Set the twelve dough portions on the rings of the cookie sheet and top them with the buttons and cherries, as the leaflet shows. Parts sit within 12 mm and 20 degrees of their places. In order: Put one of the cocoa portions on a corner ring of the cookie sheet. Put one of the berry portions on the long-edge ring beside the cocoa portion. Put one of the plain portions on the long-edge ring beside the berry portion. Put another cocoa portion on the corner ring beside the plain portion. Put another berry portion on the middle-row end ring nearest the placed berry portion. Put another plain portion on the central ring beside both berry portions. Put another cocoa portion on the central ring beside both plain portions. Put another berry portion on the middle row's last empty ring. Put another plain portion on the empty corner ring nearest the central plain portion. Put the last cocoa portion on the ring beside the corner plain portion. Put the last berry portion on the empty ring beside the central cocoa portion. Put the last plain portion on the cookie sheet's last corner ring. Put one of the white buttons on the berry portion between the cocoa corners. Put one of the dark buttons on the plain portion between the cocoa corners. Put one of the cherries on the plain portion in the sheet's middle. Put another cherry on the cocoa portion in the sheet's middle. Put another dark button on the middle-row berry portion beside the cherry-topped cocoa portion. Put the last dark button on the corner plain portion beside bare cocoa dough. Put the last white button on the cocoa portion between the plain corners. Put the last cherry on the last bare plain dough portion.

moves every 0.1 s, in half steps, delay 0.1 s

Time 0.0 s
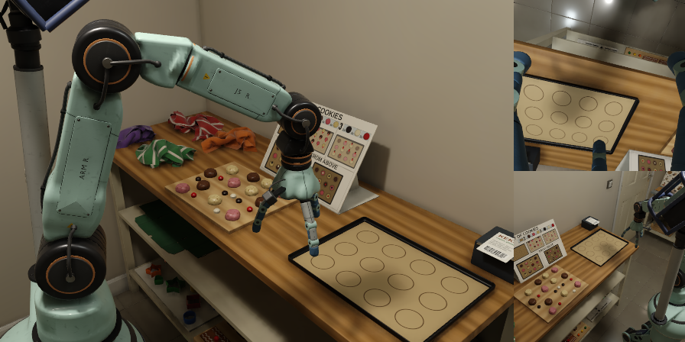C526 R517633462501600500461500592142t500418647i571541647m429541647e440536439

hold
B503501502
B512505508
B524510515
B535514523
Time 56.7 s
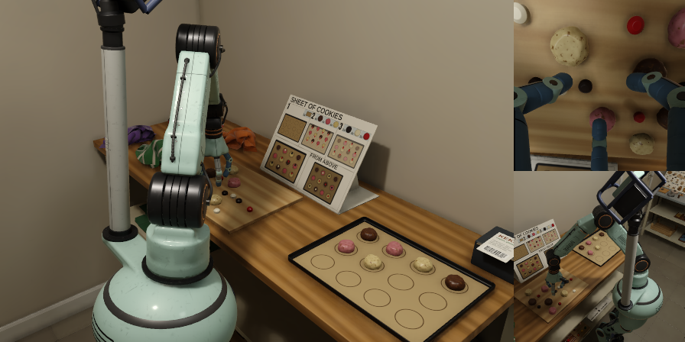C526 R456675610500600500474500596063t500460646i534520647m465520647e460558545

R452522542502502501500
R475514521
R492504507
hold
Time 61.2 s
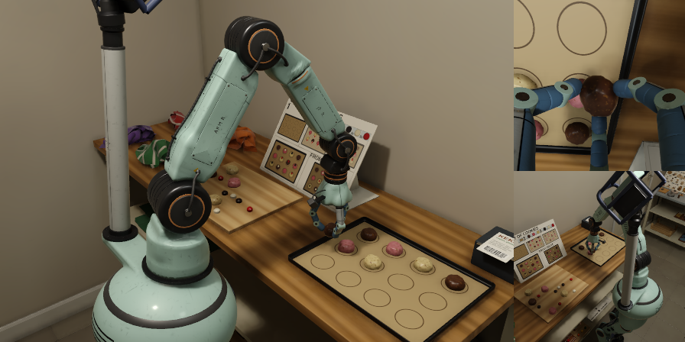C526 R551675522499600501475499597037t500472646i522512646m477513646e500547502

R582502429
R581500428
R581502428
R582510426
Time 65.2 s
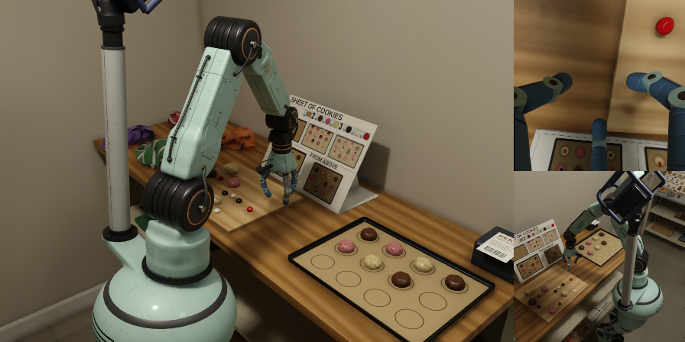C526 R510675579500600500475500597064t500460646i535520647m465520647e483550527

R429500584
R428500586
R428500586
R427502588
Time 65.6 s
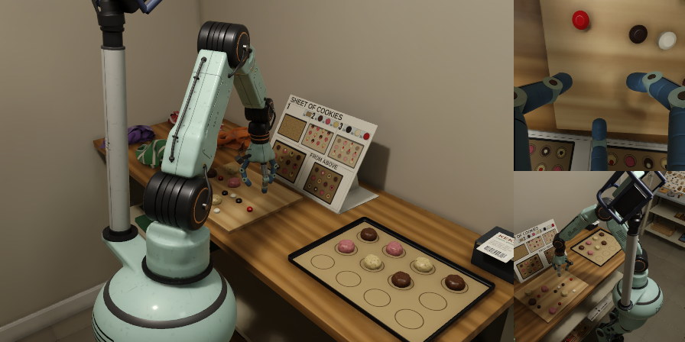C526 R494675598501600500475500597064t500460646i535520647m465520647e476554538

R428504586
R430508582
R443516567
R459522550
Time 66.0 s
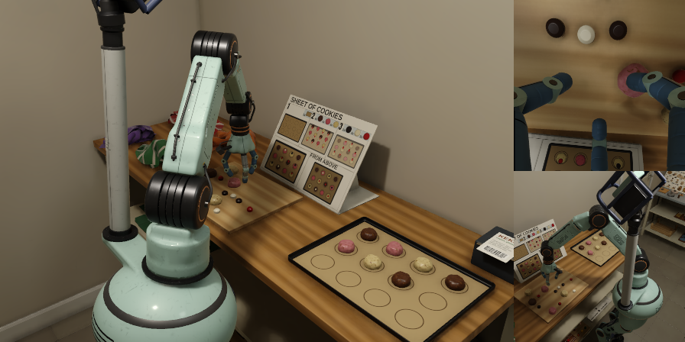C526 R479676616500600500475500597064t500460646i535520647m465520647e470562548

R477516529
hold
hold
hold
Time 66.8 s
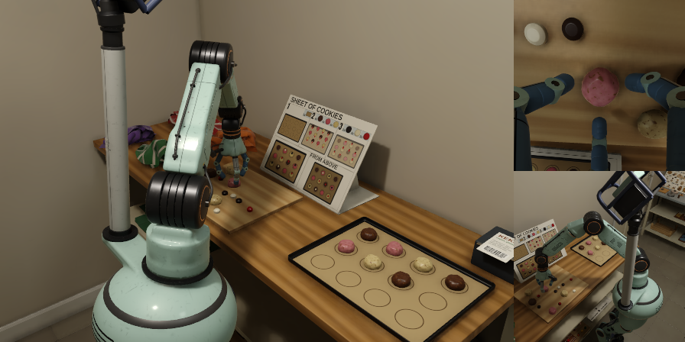C526 R474684621500600500475500597056t500464646i532518647m469518647e469568553

R500512500i496498500m505497500
Rt500504500i496498500m505497500
Rt500504500i496498500m505497500
Rt500504500i496498500m505497500
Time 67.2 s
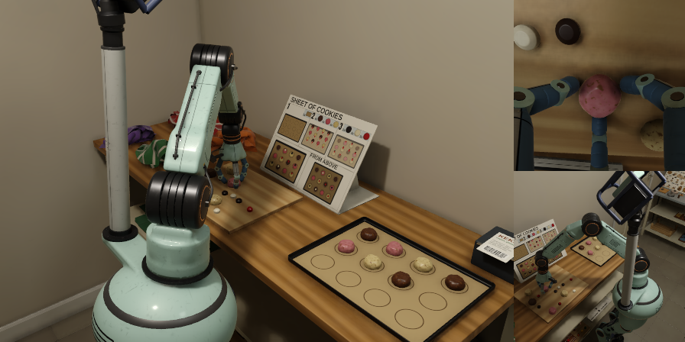C526 R474687621500600500475500597046t500469646i528516646m474515647e469569554

Rt500504500i496498500m505497500
Rt500502499i497498499m504498498
Rt500505498i493496497m508496496
Rt500508497i489494495m512493494
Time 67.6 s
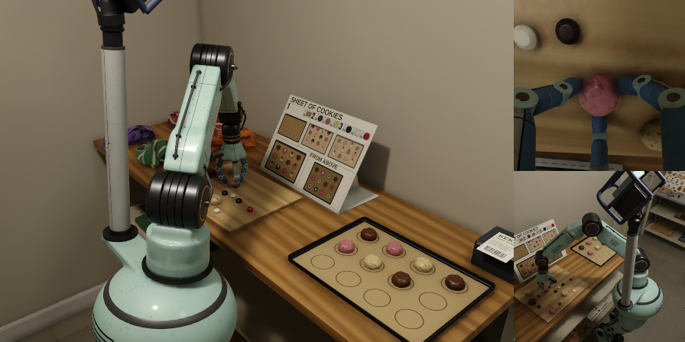C526 R474686621500600500475500597042t500470646i526515647m476514647e469569554

R501496498
R507470492m510494496
R518442480i490495497
R539444453i491495497
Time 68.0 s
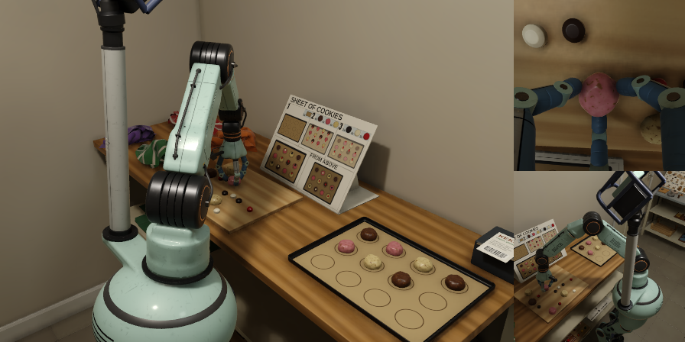C526 R477678618500600501475499597039t500471646i525514646m477513646e470564550

R560464428
R570482418
R573494417
R573498417
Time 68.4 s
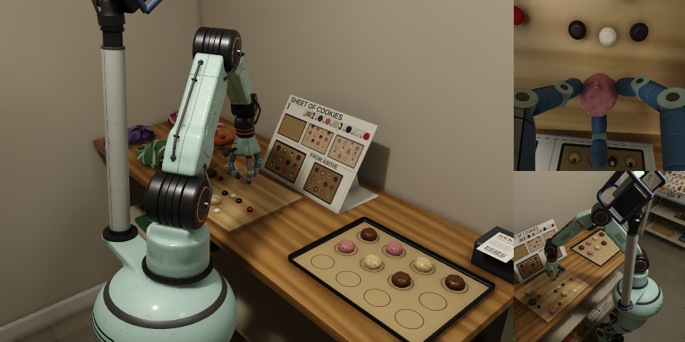C526 R490675602500600501475499597039t500472646i524513646m477513646e476555538

R573500412
R572500414
R572500414
R572500414
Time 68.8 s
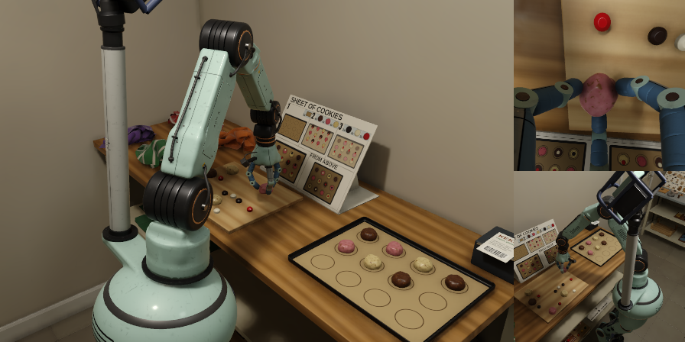C526 R506675583500600501475499597038t500472646i524513646m478513646e482550528

R572500414
R574500415
R575500413
R574500415
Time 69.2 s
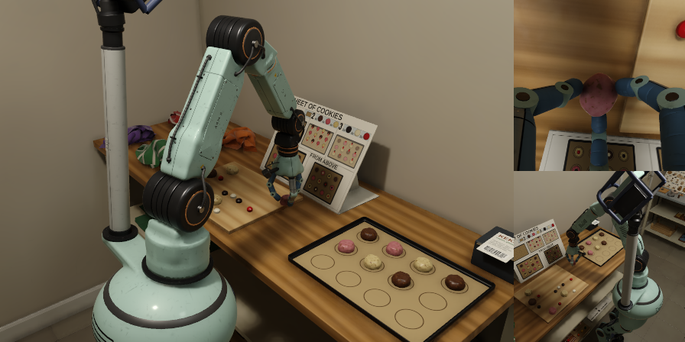C526 R523675564500600501475499597038t500472646i524513646m478513646e488547519

R571502416
R572500414500500500500
R572500414
R575500413
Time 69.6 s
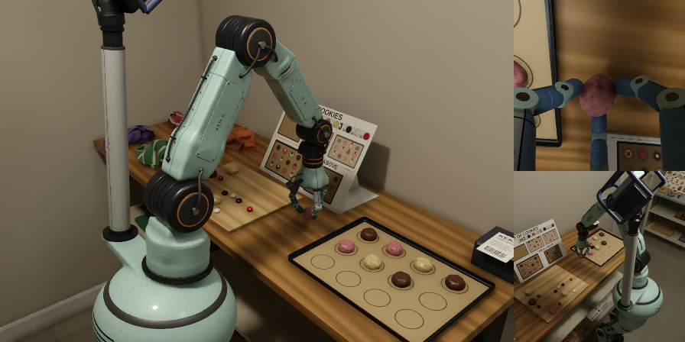C526 R538675546499600501475498597037t500472646i524513646m478512646e494547511

R573500417
R574500415
R574502415
R575502413
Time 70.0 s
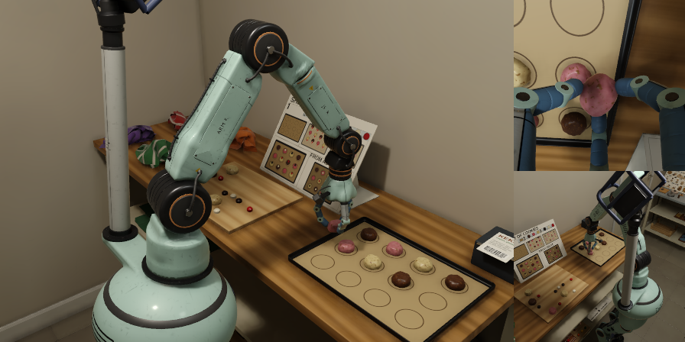C526 R554676527499600501475499597037t500472646i524513646m478512646e501548504

R575500413
R574500415
R571500416
R574502415
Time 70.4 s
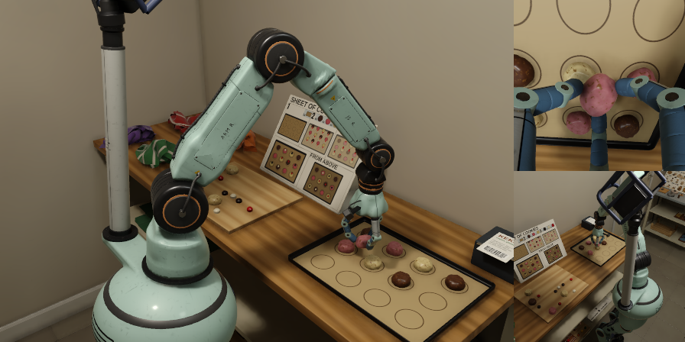C526 R571675508499600501475499597037t500472646i524513646m478512646e510552497

R574502415
R572500414
R571502416
R574508415
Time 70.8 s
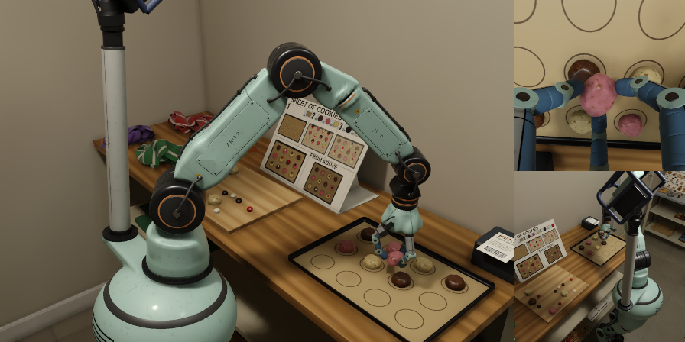C526 R587676489499600501475499597037t500473646i524513646m478512646e519559489

R572518419
R562536429t500507497i491497497m509494496
R546554445
R525558471
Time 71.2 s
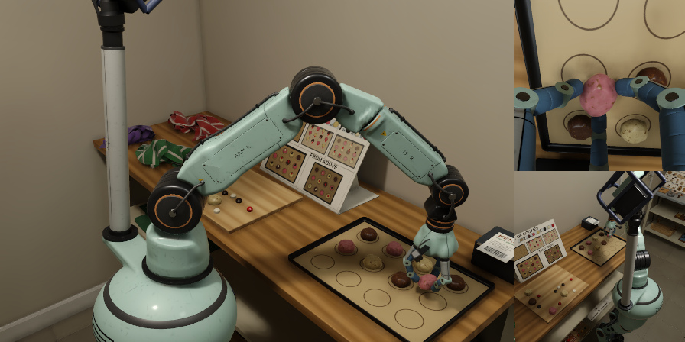C526 R600683474499600500475499597037t500473645i524514646m478512646e530571481

R508548490
R501526498
hold
R499502502
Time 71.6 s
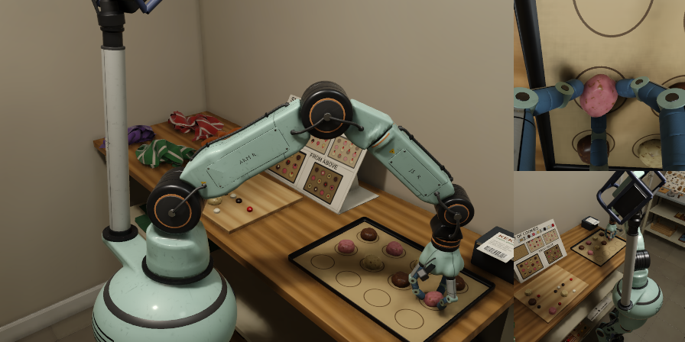C526 R601689472500600500475500597037t500473645i523514645m478512646e532575480

hold
Rt500504499i494497498m507496498
R500504500t500502500i498499500m502499500
Rt500499500i501501500m499501500
Rt500497500i503502500m497502500
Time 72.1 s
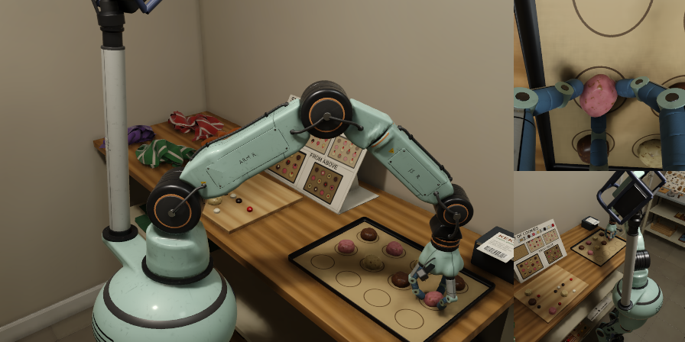C526 R601690472500600500475500597038t500472646i524514646m477512646e532575480

R500500500t500495500i504503500m496503500
R500488500t500488500i510506500m488507500
R498470504t500488501i510505501
R485446515t500493501i507503501m492505501
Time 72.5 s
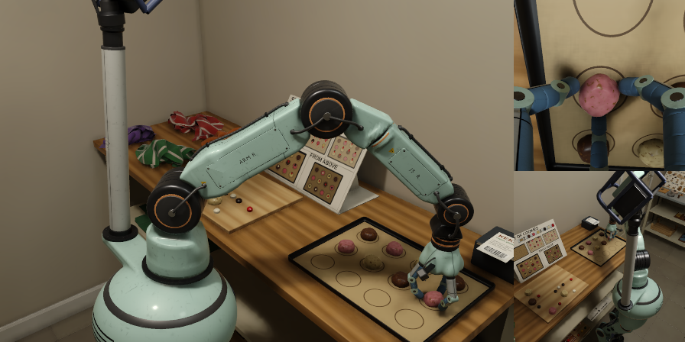C526 R601688472500600500475500597054t500464646i530518646m470517646e531573480

R466434529
R442450548t500501500m500501500
R423472565
R415488572
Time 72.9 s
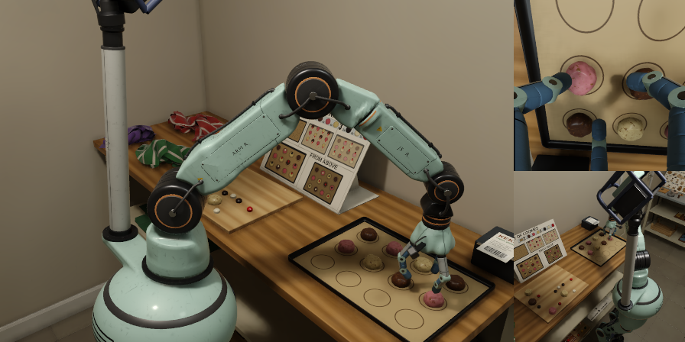C526 R591677480501600500475500597064t500460647i535520647m465520647e521560486

R415496572
R415498572
R415498572
R415500572
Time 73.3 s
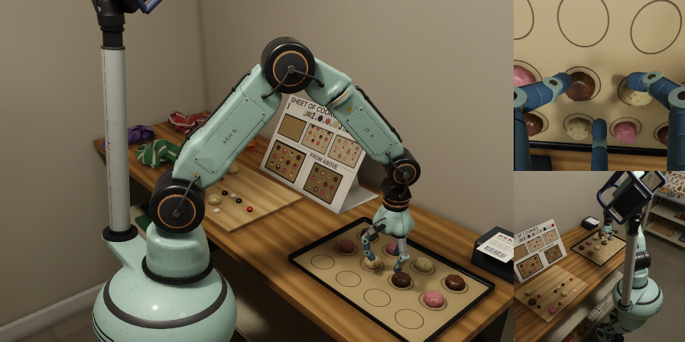C526 R573676496501600500475500597064t500460646i535520647m466520646e509551493

R414500574
R415500572
R414500574
R414500574
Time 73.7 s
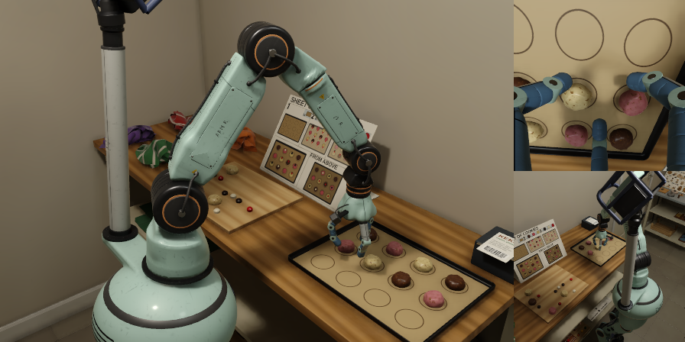C526 R554676512501600500475500597064t500460646i535520647m466520646e499546499

R414498574
R415498572
R416500570
R416500570
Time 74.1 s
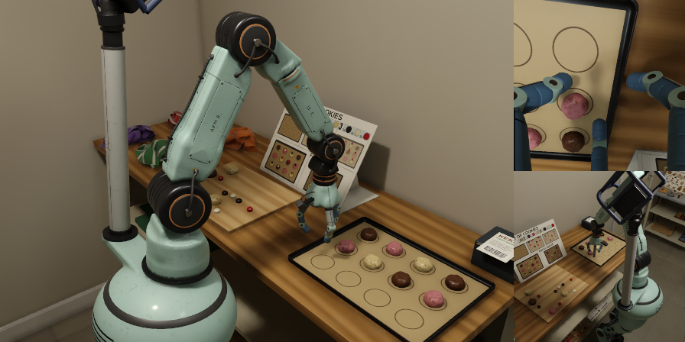C526 R535675528501600500475500597064t500460646i535520647m466520646e489542504

R416500575
R417500573
R414500574
R414498574
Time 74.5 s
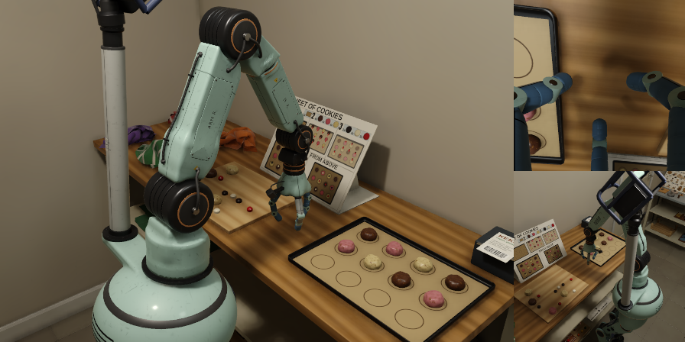C526 R516676544501600500475500597064t500460646i535520647m466520646e482541509

R416498575
R416500575499500502500
R416500575
R416500575
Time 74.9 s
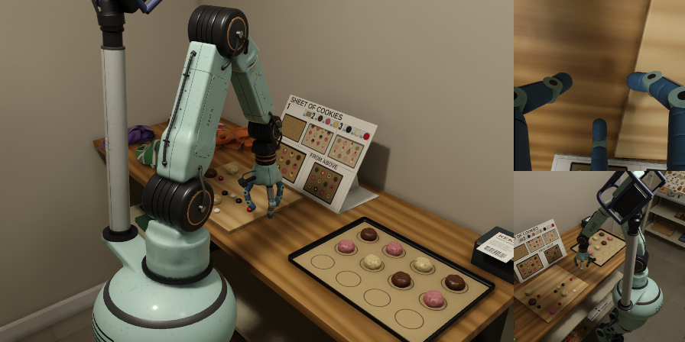C526 R495675561501600499475501597064t500460646i535520647m466520646e476541516

R416500575
R413500576
R414502574
R417506573
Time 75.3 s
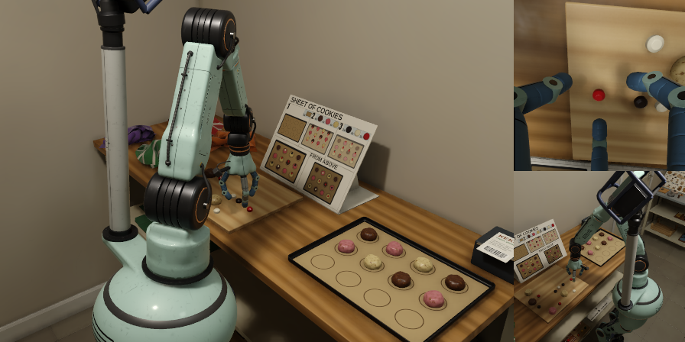C526 R478675575500600499475501597064t500460646i535520647m466520646e470544525

R419508572
R432516561
R450522546502500501500
R474516527
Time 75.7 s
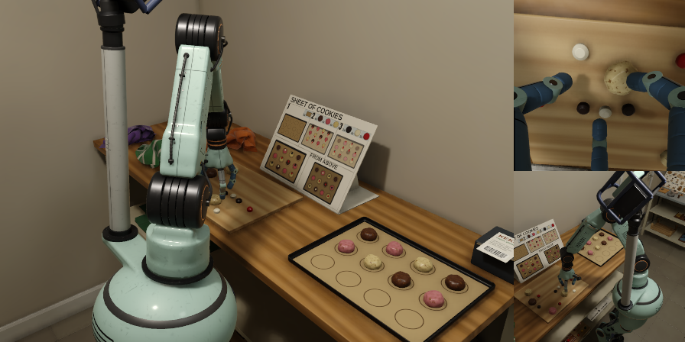C526 R462678589500600499475501597064t500460646i535520647m466520646e464549534

hold
hold
hold
R499520502t500505500i495498500m504497500
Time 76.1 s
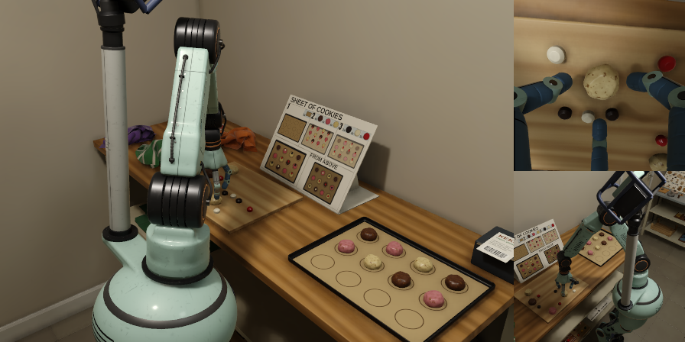C526 R460679591500600500475500597064t500460646i535520647m466520646e463550535

R498538504
R500536504i495498500
R501524503t500505500i496497500m504498500
R500514500t500505500i496497500m504498500
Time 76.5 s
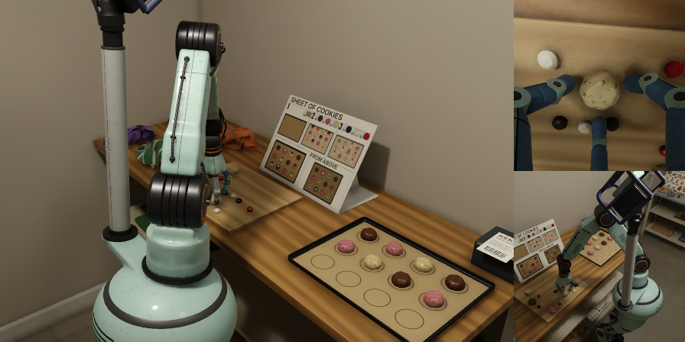C526 R460685592500600500475500597054t500465646i530518647m469518646e464554540

Ri496497500
Rt500505500i496497500m504498500
Rt500505500i496497500m504498500
Rt500502500i495497500
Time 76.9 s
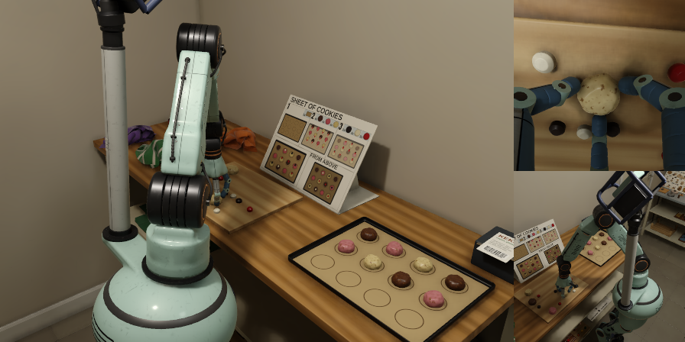C526 R460687592500600500475500597043t500471647i526515647m474515646e464554541

Rt500499500i500500499m504498500
Rt500503499i496498498m503498499
Rt500507498i492495497m507496498
R501496498t500511497i488493496m510494496
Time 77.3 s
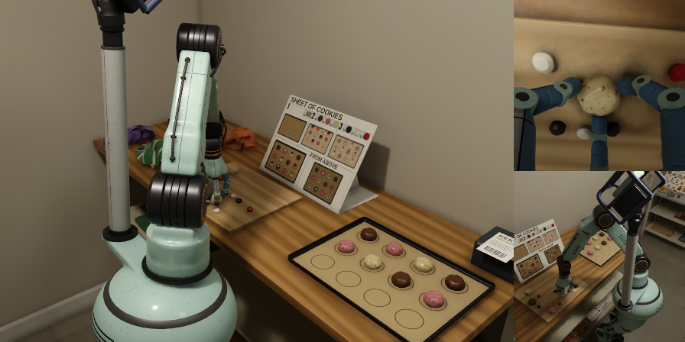C526 R460687592500600500475500597041t500471647i525514646m475514646e464554541

R507470492
R516446484
R537448461t500508497m510494496
R560462440
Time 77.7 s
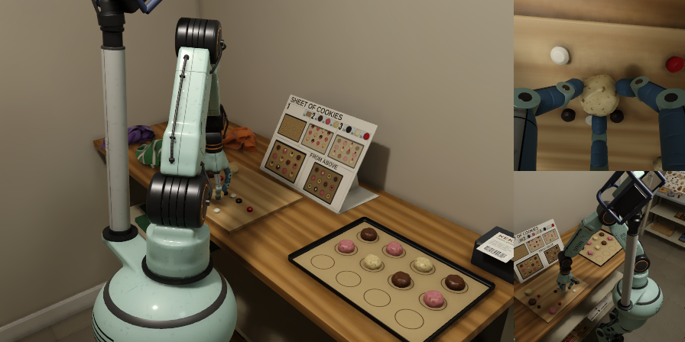C526 R464678587500600501475499597039t500473646i523514646m475514646e465548532

R571480429
R574492427
R575498425
R576500423
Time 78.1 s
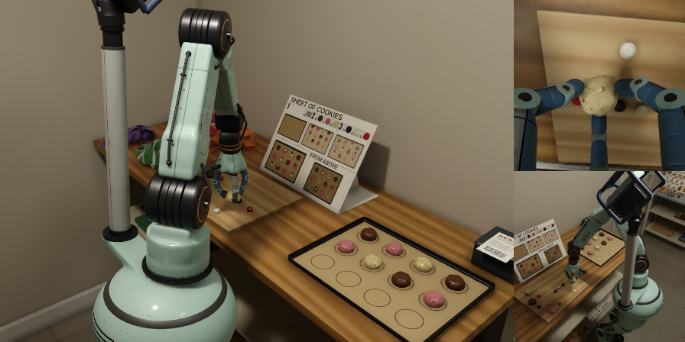C526 R480675571499600501475499597038t500474646i523513646m476514646e471542521

R574500424
R574500424
R575502425
R575502425
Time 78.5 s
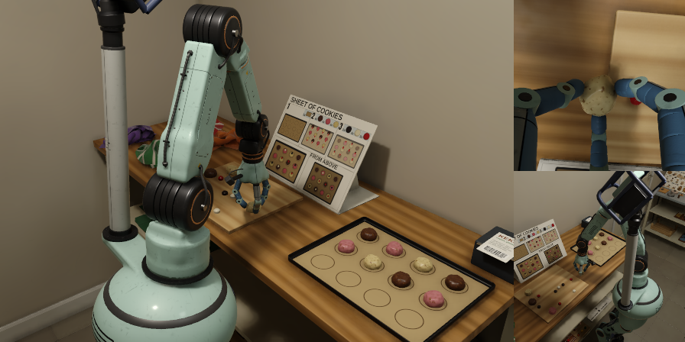C526 R496675555499600501475499597037t500474646i523513646m476513646e476540512

R576500423
R575500425
R578500424500500500500
R576500423m511496496
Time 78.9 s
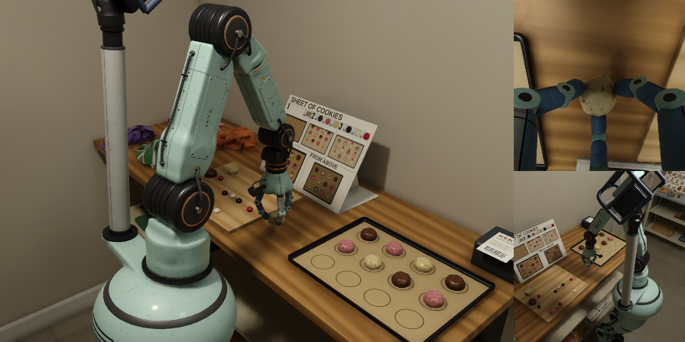C526 R513675539499600501475499597037t500474646i523513646m476513646e481539505

R575502425
R575504425
R574510427
R573520428
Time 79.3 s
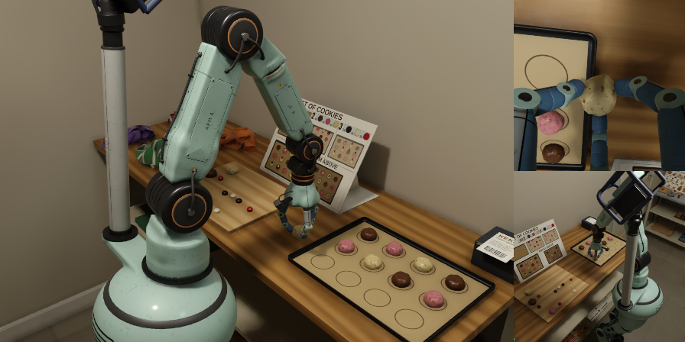C526 R529676522499600501475499597037t500474646i523512646m477514646e488541501

R561540442
R544556458
R524556477i491496497m509494496
R507546492
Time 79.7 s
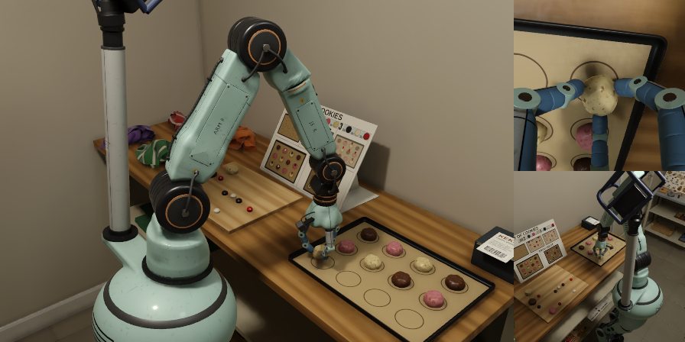C526 R539687512499600501475499597037t500474646i523513646m477514646e501547501

R501526498
R500508500t500505498i493496497m507495497
Rt500504499i494496498m506496498
Rt500505498i493495497m507495497
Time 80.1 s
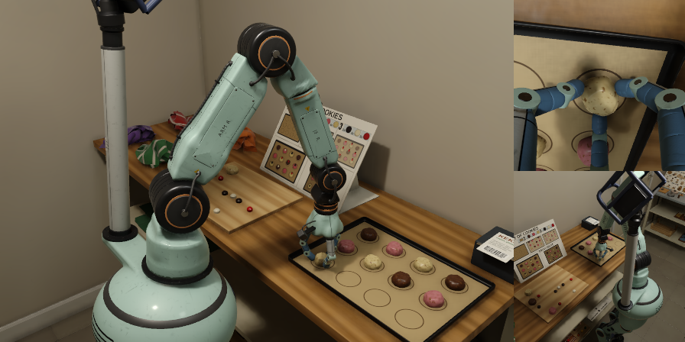C526 R539690512500600500475500597037t500474646i523513646m477514645e503549502

Rt500504499i494496498m506496498
Rt500502499i498499499m502499499
R500500500t500499500i501501500m499501500
Rt500497500i503502500m497502500
Rt500495500i504502500m496502500
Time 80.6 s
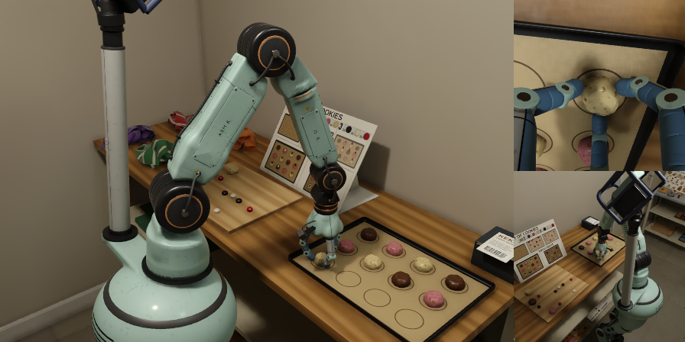C526 R539689512500600500475500597040t500472646i524514646m476515646e503549502

R502488501t500487501i511506500m489506501
R498470504t500489501i509505500m491505501
R489448517
R476436535
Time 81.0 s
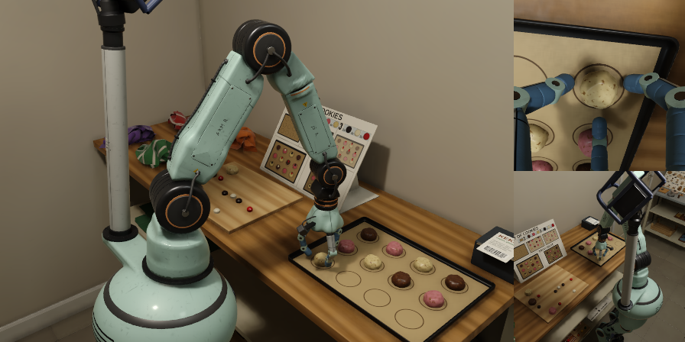C526 R539683514500600500475500597062t500461647i533520646m467520646e497545501

R460448560
R445472579
R440490588
R440496593
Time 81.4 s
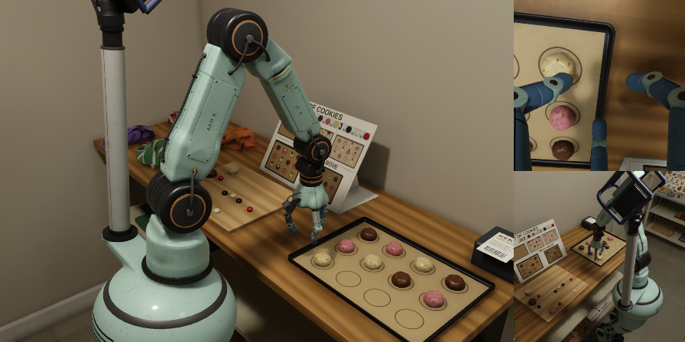C526 R528676529500600500475500597063t500460647i534520646m466520646e487541504

R438500592
R439500590
R438500592
R437502593
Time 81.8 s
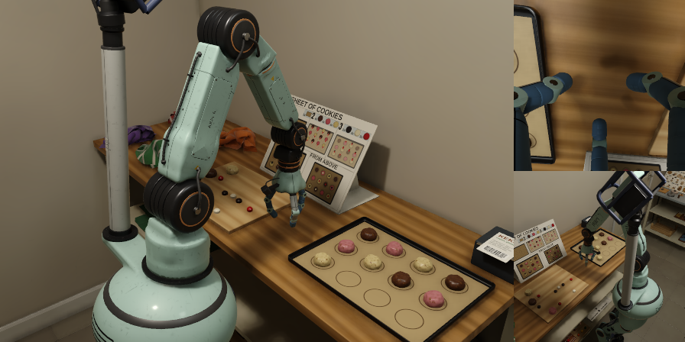C526 R514675549500600500475500597063t500460647i534520646m466520646e482541511

R437502593
R438500592
R438500592500500500500
R437502593
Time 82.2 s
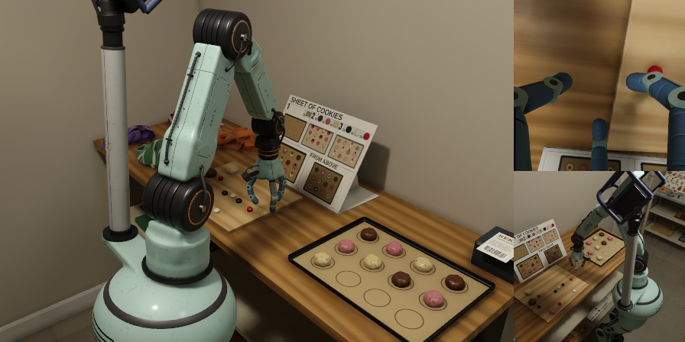C526 R501675569501600500475501597063t500460647i534520646m466520646e479544520

R438502592
R438502592
R438502592
R438500592
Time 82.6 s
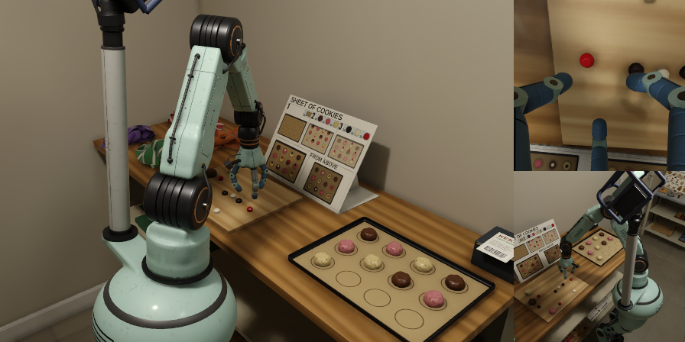C526 R487675589501600499475501597063t500460647i534520646m466520646e474549531

R438500592
R437500593
R439502590
R439502590
